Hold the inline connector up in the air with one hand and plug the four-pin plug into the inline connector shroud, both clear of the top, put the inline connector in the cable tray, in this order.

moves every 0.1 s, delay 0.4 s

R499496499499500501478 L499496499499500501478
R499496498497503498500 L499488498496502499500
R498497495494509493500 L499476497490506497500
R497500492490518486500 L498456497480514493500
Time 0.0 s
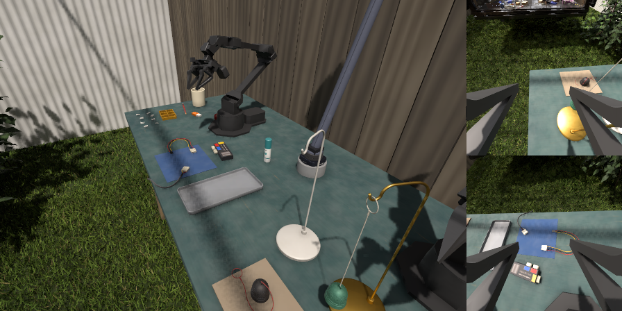C532 R458574484456574449435514575066 L570575291427561468465507593066

R496503489487527478500 L495437498471522489500
R495505486485533474500 L490427501466528487500
R494506485484537472500 L482425506465533488500
R494506484484538472500 L472430512467537489500
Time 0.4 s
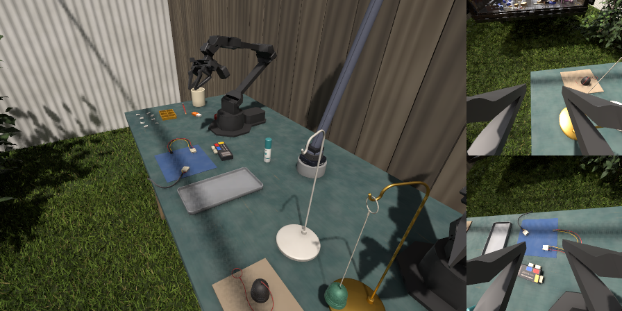C532 R458575484457575449441519578044 L570572290428561467469513594044

R494506483484539473500 L463438518469540491500
R494507483485539473500 L454447526472542493500
R495507482485540474500 L449455533475544495500
R495507481486540474500 L445463540477545497500
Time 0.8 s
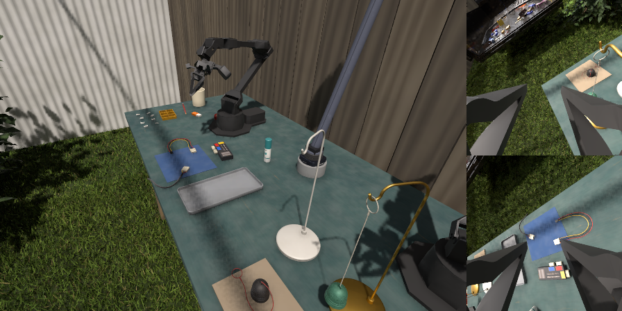C532 R457579480462580453486545588044 L566552291426559469504549587044

R495507480486541475500 L443471547478546498500
R495508480487542475500 L443477554479547499500
R496508479487543476500 L445483560479547500500
R496508479487543476500 L449488564480546501500
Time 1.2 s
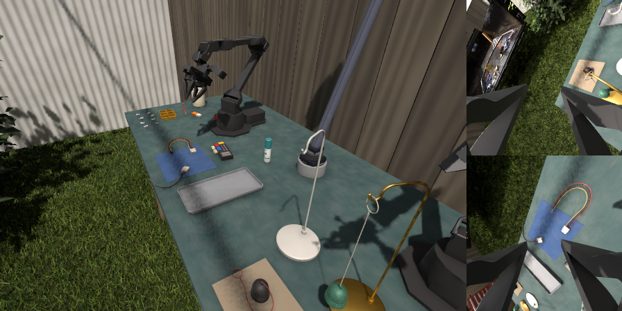C532 R456584475468584457549554568044 L550535301420560492548572550044

R497508478488543477500 L453492568480544502500
R497508479488543477500 L457497571480543504500
R498508479488543477500 L462500573480543505500
R498508479488544478500 L466503574479542507500
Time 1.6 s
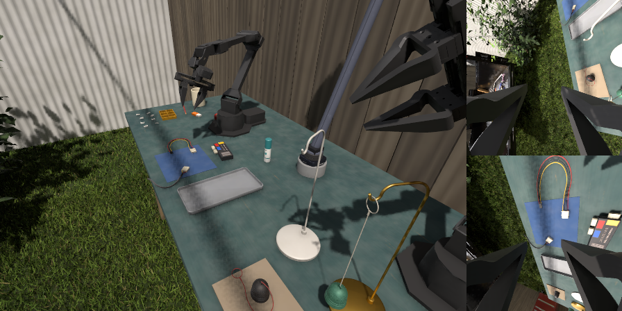C532 R455589471472587460586542531044 L534531317423562516564577507044

R498508478489544478500 L470505575479542509500
R499508478489545478500 L472507576479541511500
R499508478490545479500 L473508577479541514500
R498507478490545479500 L475510577479540516500
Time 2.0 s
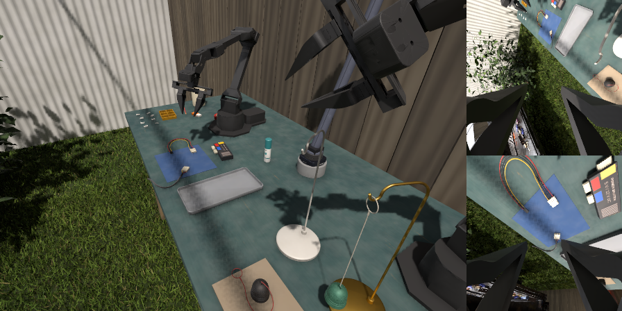C532 R455595465477590463595512471044 L519533343437567539549573453044

R498507477490545480500 L476512577479540519500
R498507478490545480500 L477513577480539522500
R499507477490546480500 L477514577481538525500
R499507477490546480500 L477514576482537528500
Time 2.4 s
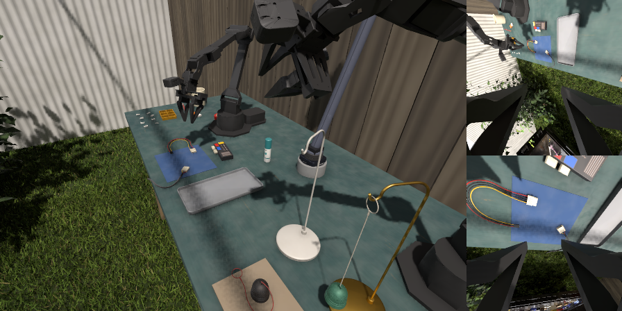C532 R455599460481591464571488430044 L511538364448571548516563424044

R499507477490546480500 L476514575483536530500
R499506477491546481500 L476512570486532530500
R499506477491546481500 L477508565489527529500
R499506477491546481500 L480503553493521525500
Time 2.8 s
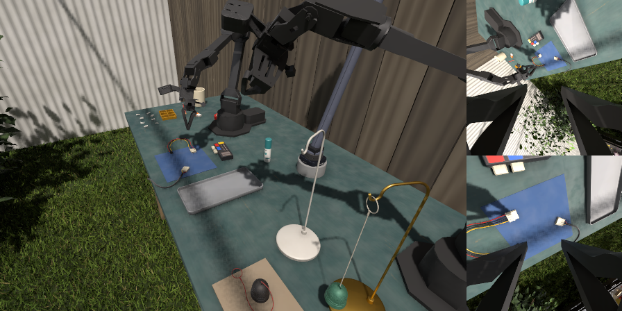C532 R455604455484593466519469407044 L504545389455572553465541416044

R499506477491546481500 L485498541496515520500
R498506477491546481500 L490493526499509514500
R498507476492546480500
R498508476492547480500
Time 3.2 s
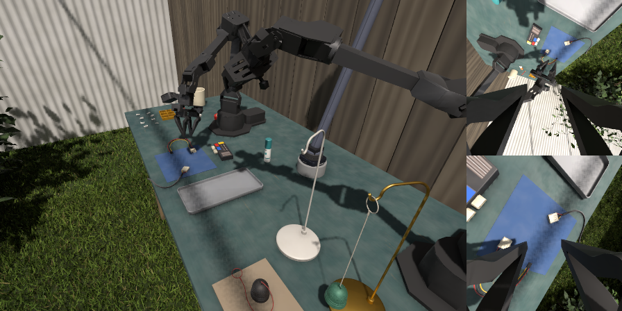C532 R455609449487593466453464420044 L497553414454566559425507434044

R499508476492547481500 L499487502502500504500
R499508476492544482500 L499488501
R499508478492540484500
R499509482494532487500
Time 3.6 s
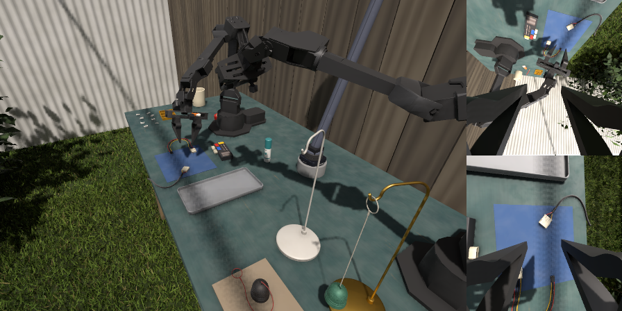C532 R455612444490593465415474455044 L494554420453563562420499440044

R500510487495524490500
R501508491497515494500
hold
hold
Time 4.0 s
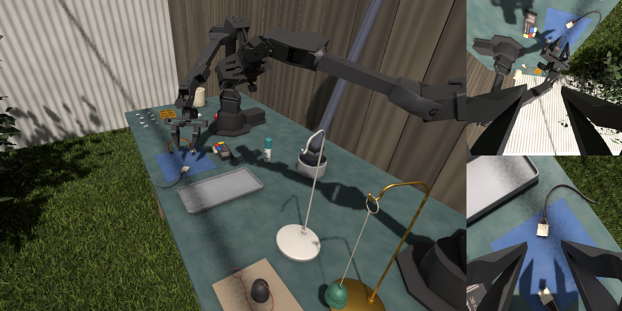C532 R455617439491593464400493505044 L494554420452562562420498440044

hold
R499499497
R498505496499498501500
R497512495499496501500
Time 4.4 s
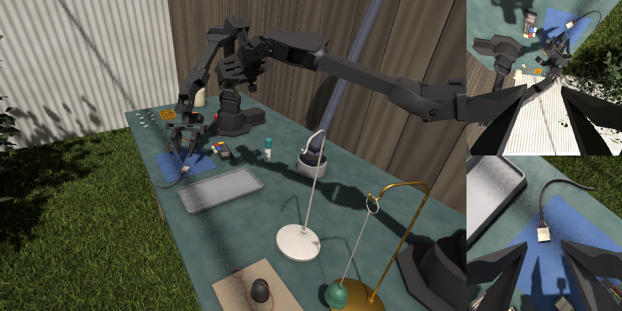C532 R455621437492593464403500523044 L494554420452562562420498440044

R497520494498495501500
R497526494499496501500
R498524496499498500500
R499519497
R499511498
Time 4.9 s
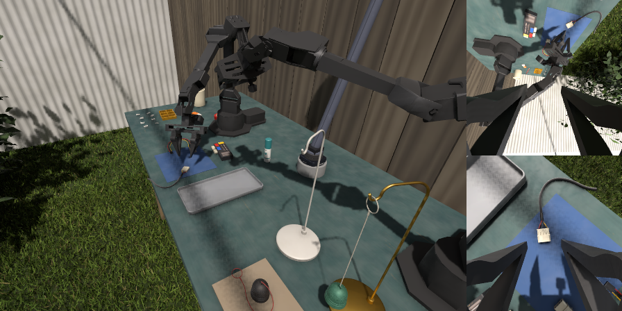C532 R455622436492593464402500521044 L494554420452562562420498440044

hold
hold
hold
R500502500499500500500
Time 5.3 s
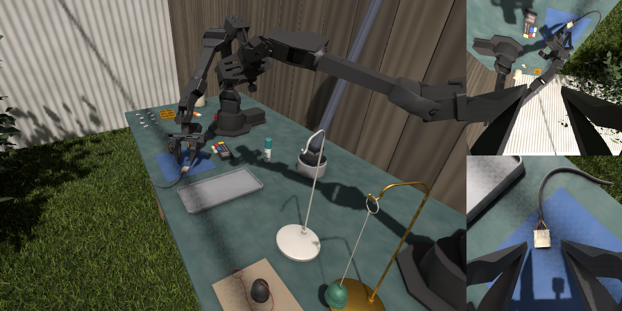C532 R455630435493593463401499516044 L494554420452562562420498440044

R501505501498500500460
R501505501498500500460
R500503500499501500460
hold
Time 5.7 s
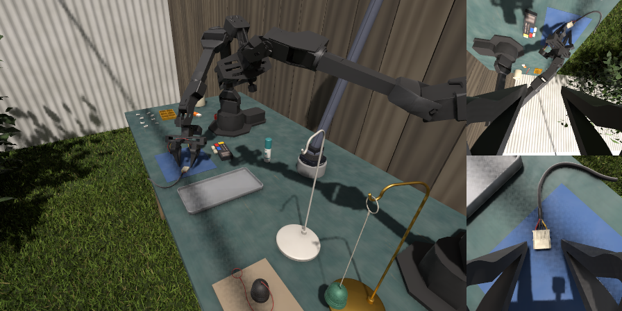C532 R454632435493593463401500517044 L494554420452562562420498440044

hold
hold
R501497499
R500483497499499500500
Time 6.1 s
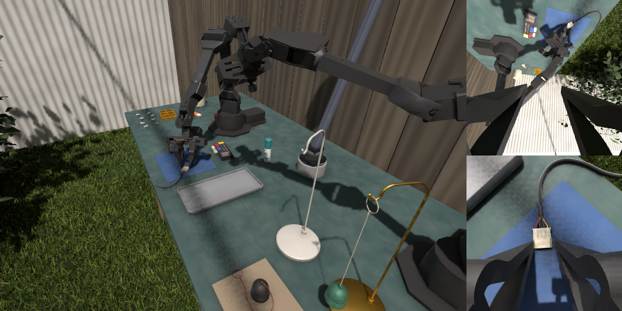C532 R455633435493592462401500516023 L494554420452562562420498440044

R500464495498497501500
R503440492498493501500
R507419489498488502500
R514411490499484502500
R521410492499481502500
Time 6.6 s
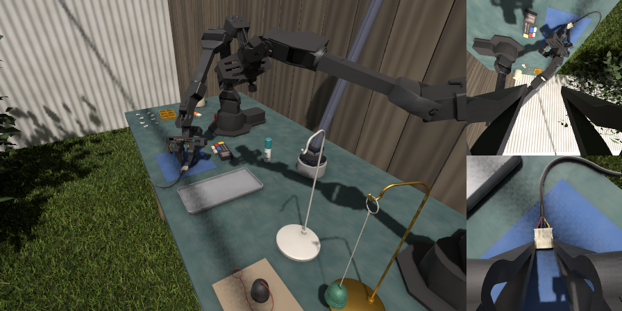C532 R455633436494593463401501516023 L494554420452562562420498440044

R528410492497478501500
R535411492496477501500
R541413492495476501500
R546416492496474501500
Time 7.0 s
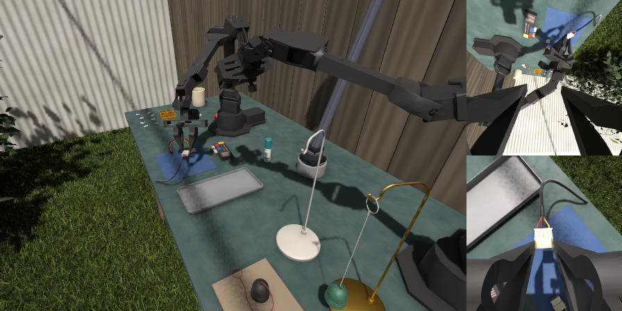C532 R458612434499593464400501504023 L494554420452562562420498440044

R546425494498473502500
R544434495500473503500
R538444497501475504500
R532453496502477505500
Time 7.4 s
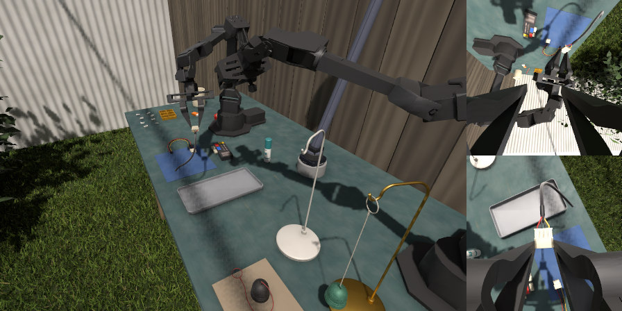C532 R469588432509593465402501478023 L494554420452562562420498440044

R524466495502484504500
R517475494501490503500
R509483495
R504488496
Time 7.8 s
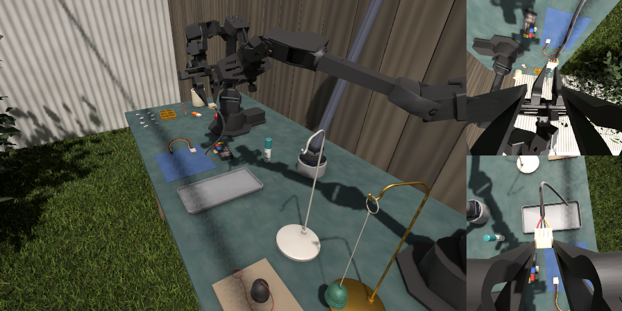C532 R483569430516594470413499450023 L494554420452562562420498440044

hold
hold
hold
hold
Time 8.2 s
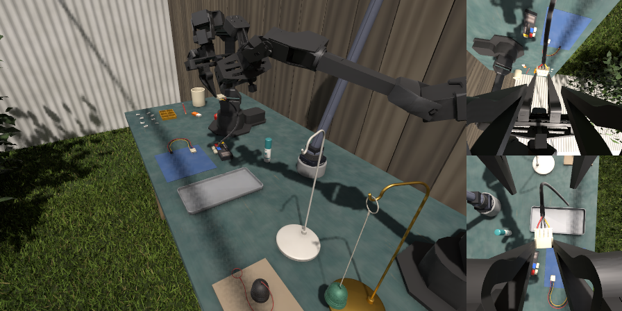C532 R488563429516595475420498440023 L494554420452562562420498440044

hold
hold
hold
hold
